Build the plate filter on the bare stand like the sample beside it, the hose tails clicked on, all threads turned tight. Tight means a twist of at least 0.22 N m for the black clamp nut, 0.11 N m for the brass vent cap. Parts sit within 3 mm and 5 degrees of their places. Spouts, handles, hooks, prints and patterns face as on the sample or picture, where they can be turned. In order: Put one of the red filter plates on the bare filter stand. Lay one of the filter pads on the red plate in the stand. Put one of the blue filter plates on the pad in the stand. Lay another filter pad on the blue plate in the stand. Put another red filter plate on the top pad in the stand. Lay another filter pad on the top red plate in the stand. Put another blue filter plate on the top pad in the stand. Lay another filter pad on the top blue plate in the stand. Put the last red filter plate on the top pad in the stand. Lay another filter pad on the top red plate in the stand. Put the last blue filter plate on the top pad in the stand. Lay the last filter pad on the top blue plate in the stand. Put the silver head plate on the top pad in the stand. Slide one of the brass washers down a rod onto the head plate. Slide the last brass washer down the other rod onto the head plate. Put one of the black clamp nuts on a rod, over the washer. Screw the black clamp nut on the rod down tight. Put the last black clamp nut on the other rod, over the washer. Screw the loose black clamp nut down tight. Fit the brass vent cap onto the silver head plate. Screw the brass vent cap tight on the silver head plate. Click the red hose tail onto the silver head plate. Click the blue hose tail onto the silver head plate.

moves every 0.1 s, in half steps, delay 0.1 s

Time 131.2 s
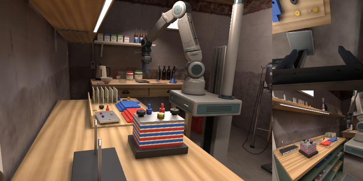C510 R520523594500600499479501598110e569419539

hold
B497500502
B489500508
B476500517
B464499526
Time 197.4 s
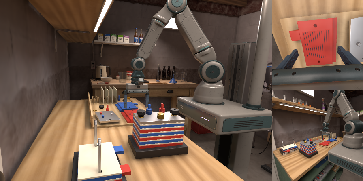C510 R503563476500600500404500471110e548429483

R501536502
R502538500
R500532500
R502526500
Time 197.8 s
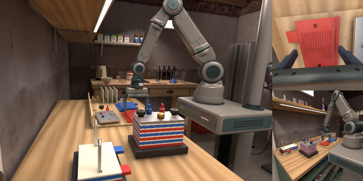C510 R503569477500600500404500472110e543432483

R502522500
R500512500
hold
R500500500
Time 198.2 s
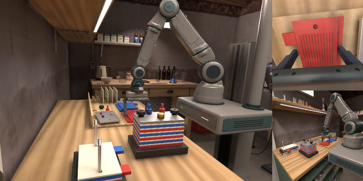C510 R504574477500600500404500471110e539435483

R500500500
R500500500500498498476
hold
R500500500500500500500
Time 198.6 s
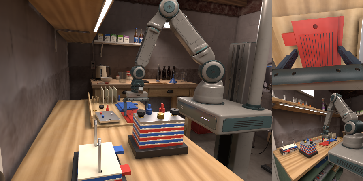C510 R504574477500600500404500471099e539435483

hold
R500498500
R500488500
R500474498
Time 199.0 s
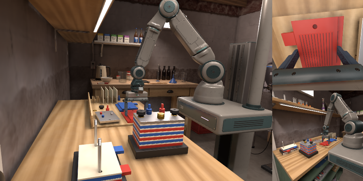C510 R503574477500600500404500471099e539435483

R500450494
R497430487
R491410469
R489400446
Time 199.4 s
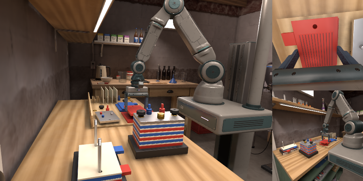C510 R503565475500600500404500471099e546430482

R486402422
R484410407
R483424395
R483438386
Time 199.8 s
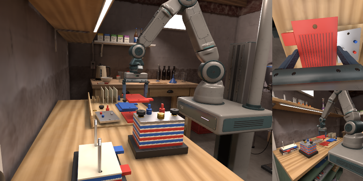C510 R501545461500600500404500471099e559423476

R485452381
R484462376
R485472372
R485480372
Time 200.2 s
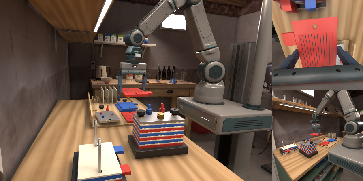C510 R498534437500600501404500471099e559422468

R485490370
R483498370498500501500
R481506370
R481510371
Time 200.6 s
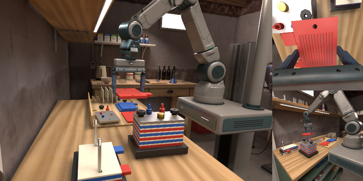C510 R494532411500600500404500471099e552427458

R478514373
R474516374
R469518375
R465520378
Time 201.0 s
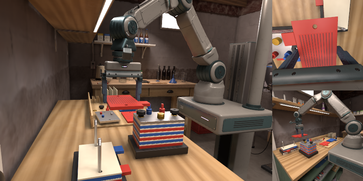C510 R490534384500600500404500471099e542438444

R458518388
R454516404
R457512432
R467514459
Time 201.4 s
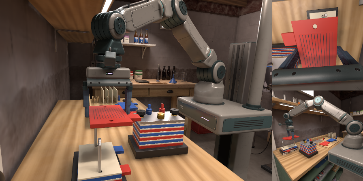C510 R482538361500600500404500471099e534455428

R482514483
R493516496
R498510501
hold
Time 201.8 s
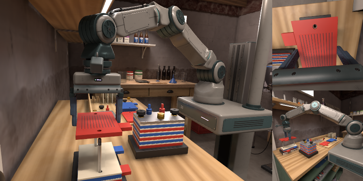C510 R477541355499600500404499471099e531463422

hold
hold
hold
R502500500
R502502500
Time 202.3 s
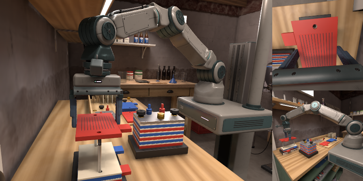C510 R477542356499600500404499471099e531463423

R502504500
R500508500500500498500
R500510500
R500514500
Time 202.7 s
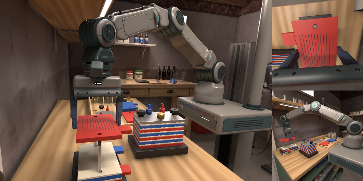C510 R477543356500600500404500471099e531463422

R502518500
R500522502
R500520500
R500514502
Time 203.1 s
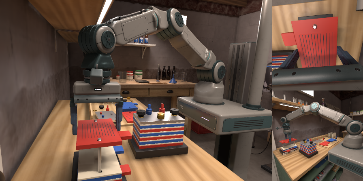C510 R477547356500600500404500471099e530465422

hold
hold
R501506502504500501500
hold
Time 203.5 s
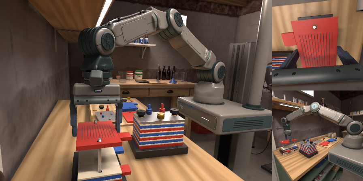C510 R477548356500600498404500471099e530465422

hold
R500500500
R500494500
hold
hold
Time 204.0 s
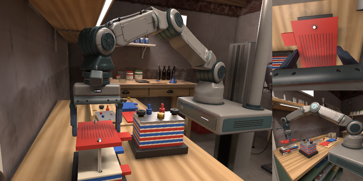C510 R477547355500600500404500471099e530465422

hold
hold
R501498502
hold
R501500502500498500500
